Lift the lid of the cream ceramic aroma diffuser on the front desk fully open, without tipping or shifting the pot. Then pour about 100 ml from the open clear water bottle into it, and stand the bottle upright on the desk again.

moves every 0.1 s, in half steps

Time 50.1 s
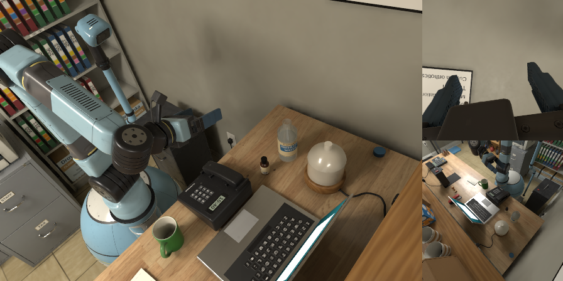C546 R472629399559533574419529552094e353576420

R500498500
R504500501497496503500
R511502504494492506500
R526512505485484514500
R542522506473476523500
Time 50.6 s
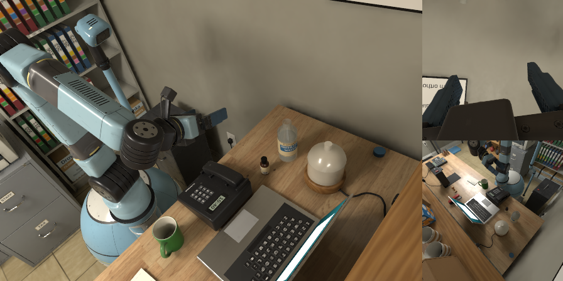C546 R476631399549544575413526542094e357576417

R559536507465472528500
R564544509459472528500
R571550509456474525500
R575554510452476522500
R580558514452478518500
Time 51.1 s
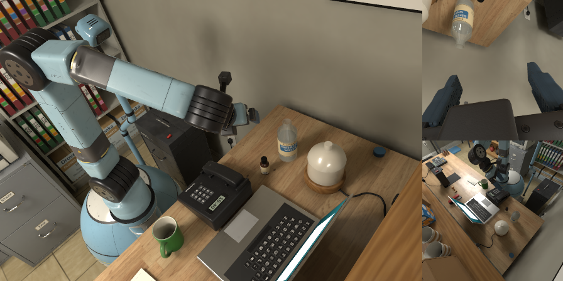C546 R495645401517580558401514510094e380575407

R583558517449478514500
R583558524446478509500
R585556531447478505500
R585554537449478502500
R583550543448478497500
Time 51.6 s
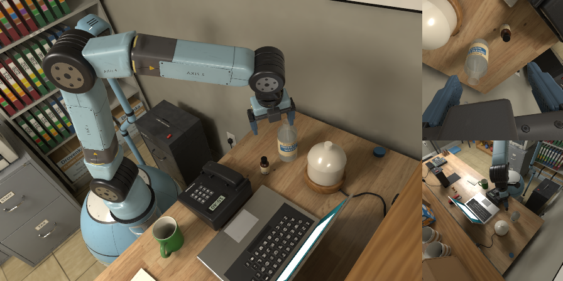C546 R518661409503599516401505485094e405579403

R579544552449474493500
R577540560452474492500
R573538565454474491500
R566532569458472488500
R552522560465476490500
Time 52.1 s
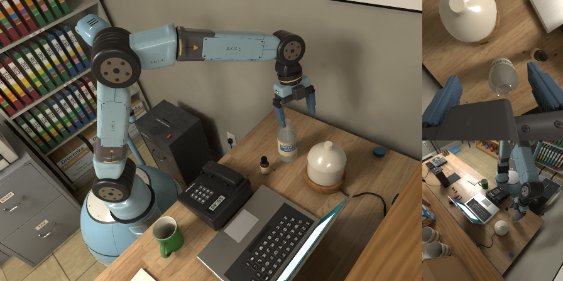C546 R538671425512597477409501459094e425586412

R532514542477484492500
R518506523489490496500
R505500510494496498500
hold
hold
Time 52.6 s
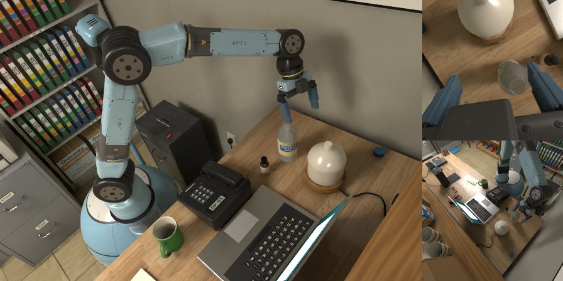C546 R541673430515594469411500454094e429588417

hold
hold
R498496499
hold
R498496499
R498496499
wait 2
R508496482497498497497
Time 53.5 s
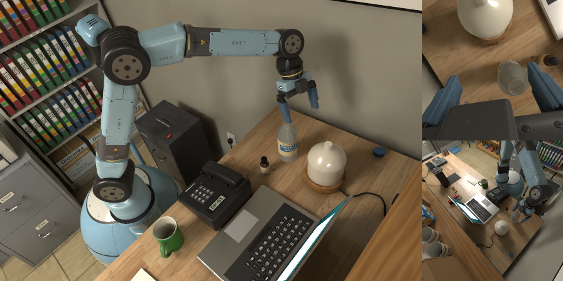C546 R541673429515594469411500454094e429588417

R520496458493496496500
R531500432488496492500
R541506417484494490497
R541516415484494490500
R539526422485496493497
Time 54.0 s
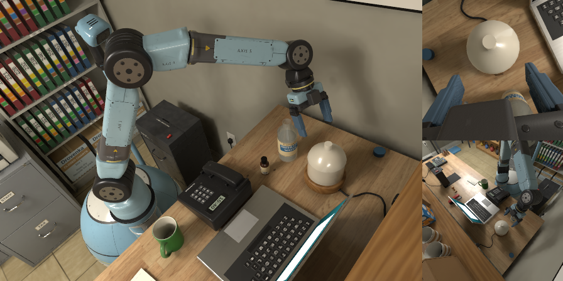C546 R550675411523589460413500450088e432589414

R531530441491498495500
R522532459497498497497
R511524474
R504514489500500500497
R501506498
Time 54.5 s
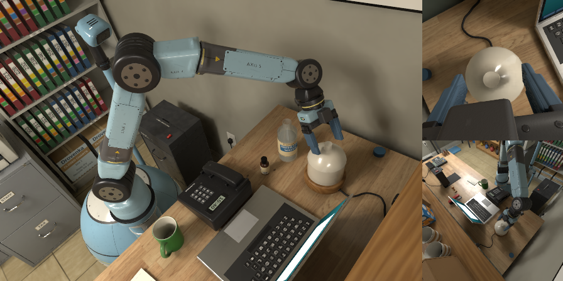C546 R555682401526587457414500449079e437592412

R500502500500500500497
hold
R499498502500500500497
R499496502
R499496502500500500497
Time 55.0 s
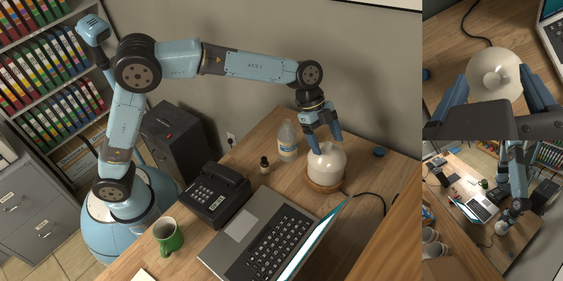C546 R555683401525587457414500449073e437592412

hold
R500498500500500500497
hold
R500498500500500500497
hold
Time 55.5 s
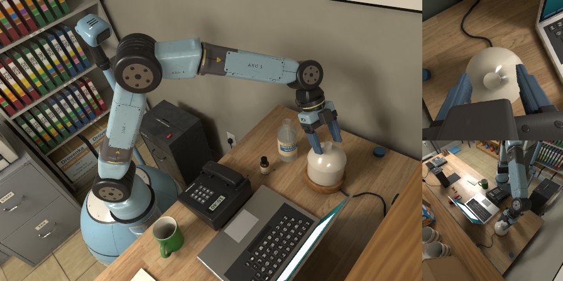C546 R555683401525587457414500449064e437592412

R497496501500500500497
hold
R499498502500500500497
hold
R500498500500500500497
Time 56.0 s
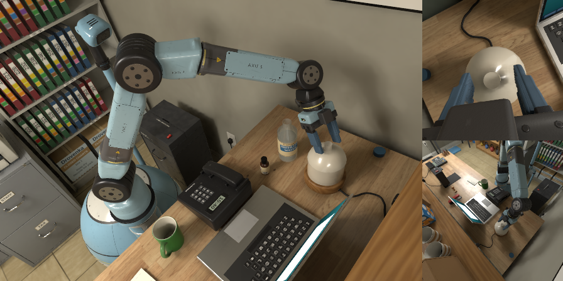C546 R555683401525587457414500449058e437592412

hold
R498496499500500500497
R497496501
R499496502500500500497
R499498502
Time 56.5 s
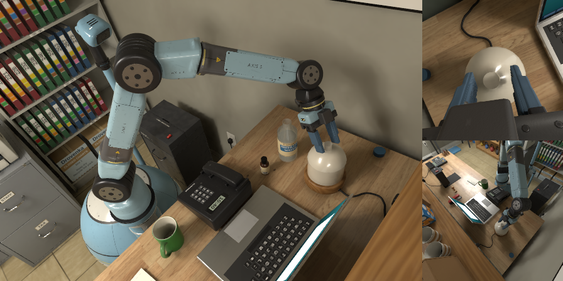C546 R555682401525587457414500449049e437592412

R500498500500500500497
hold
R499498502500500500497
hold
R497496501501500498497
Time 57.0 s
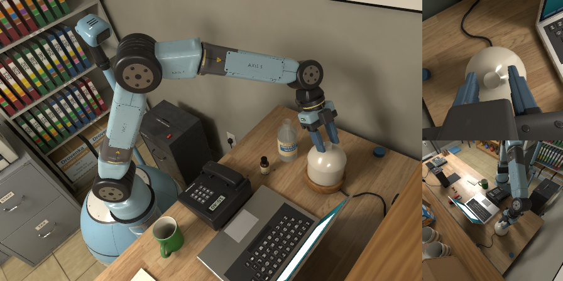C546 R555683401525587457414500449043e437592412

R498496499
R500496500500500500497
hold
R497498501498500499497
hold
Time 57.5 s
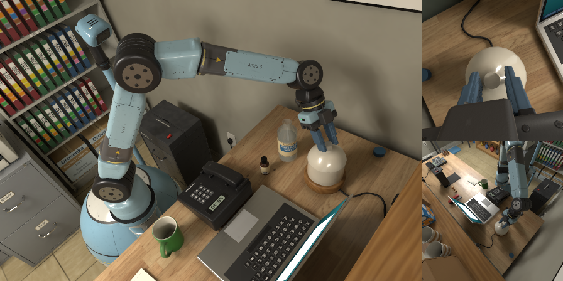C546 R555682401526587457414500449034e437592412

R500498500500500500497
hold
R500496500500500500497
hold
R497498501500500500497
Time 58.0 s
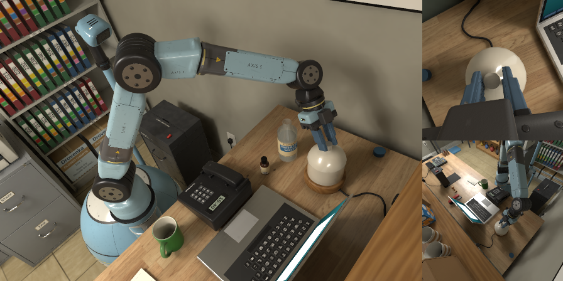C546 R555682401526587457414500449028e437592412

hold
R499496502500500500497
hold
hold
hold
R498498499
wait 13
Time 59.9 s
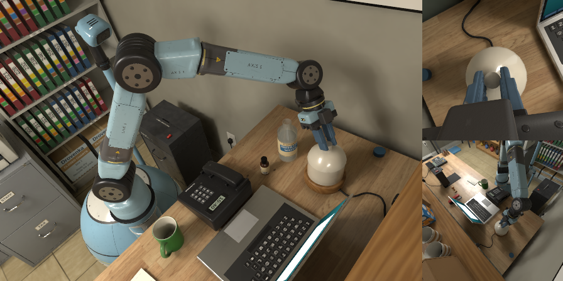C546 R555682401526587457414501449023e437592412

R499494497503500503500
R501490496511500506500
R503486491518500510500
R505482485525500515497
R508482482528500518500
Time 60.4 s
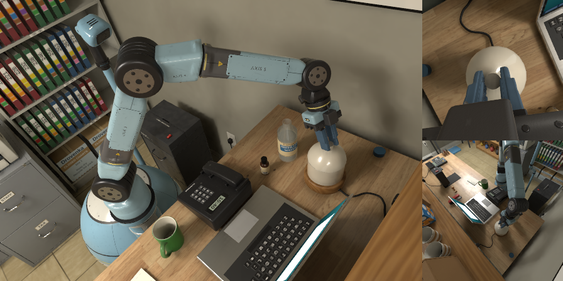C546 R556680399519593468414500449023e439593407

R511482480530502518500
R511482479523500514496
R513482473515500507509
R516486472508500503500
R517488470503500503500
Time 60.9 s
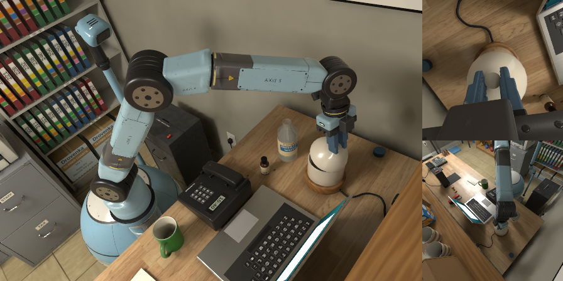C546 R559677394509598485414501449022e445598398

R517492470503500503500
R517496470
R518502470502500501500
R518506470503500503500
R517510470503500503500
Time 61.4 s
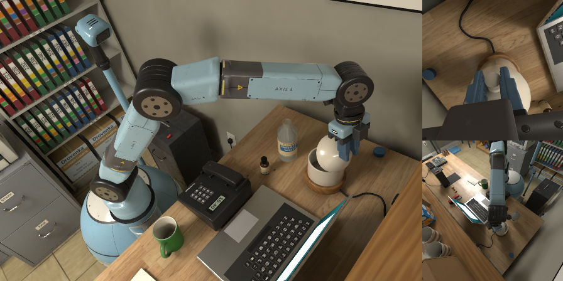C546 R564676385507599489414500449022e450603394

R516512472504500501500
R515516473
R515520473503500503500
R512522477503500503500
R512524477503500503500
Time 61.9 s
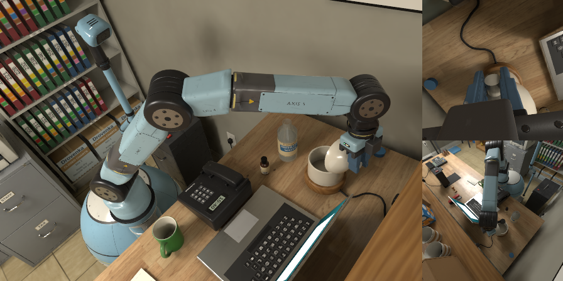C546 R568680378505600492414501450022e456608389

R510522482
R509520486502500501500
R504514493502500501500
R503510497502500501516
R500504500
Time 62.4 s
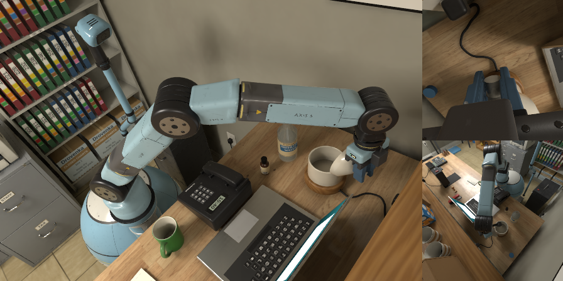C546 R571686373504600494413501450022e459612387

hold
hold
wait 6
R499496502
hold
hold
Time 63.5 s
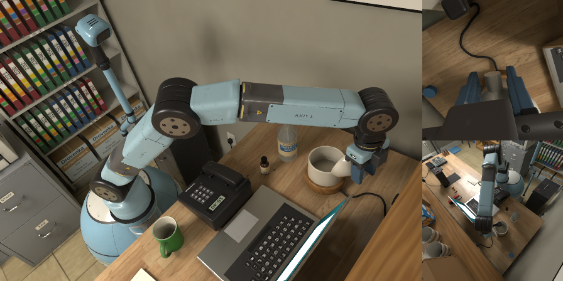C546 R571686374504600494414501450038e459612387

hold
R500484500496500499500
R501470498494500498500
R500450500489500494500
R501434498486500491500
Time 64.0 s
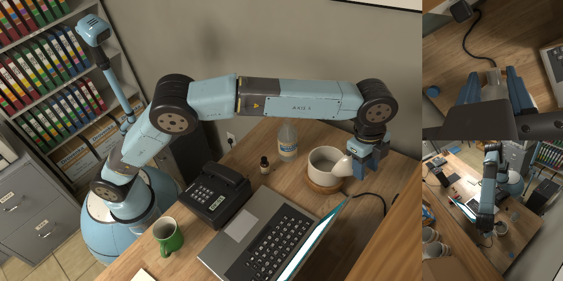C546 R571679373507599489414500450038e458610389

R497414503480500489500
R494408506479500489505
R483406524475500485500
R473410537475500485515
R461428561479500487500
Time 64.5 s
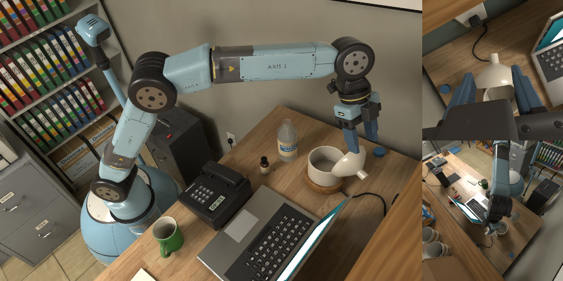C546 R567655379519593469414500449056e447600399

R452452573482502490517
R446470585487502494500
R443482586492500497516
R441492586494500498500
R441498588495502496516
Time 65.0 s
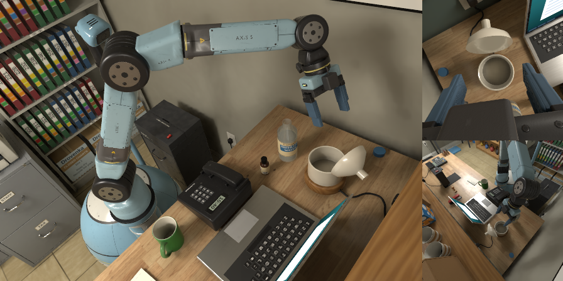C546 R553650402523589460413500450086e431589411

R443506588495502496500
R443512586494500498500
R443518586494500498500
R444522585494502498500
R445532581493502496500
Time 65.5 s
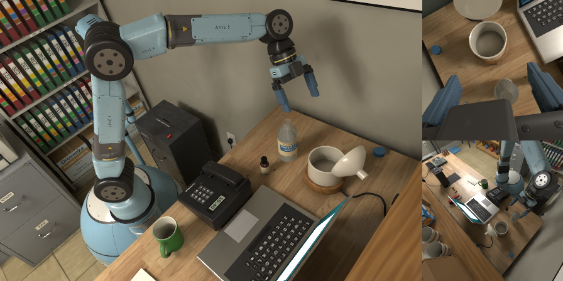C546 R538656425525586455413500451094e419584418

R446538579493502496500
R449548576492500497500
R455558571492500497500
R459566564493502496500
R464574556491502495500
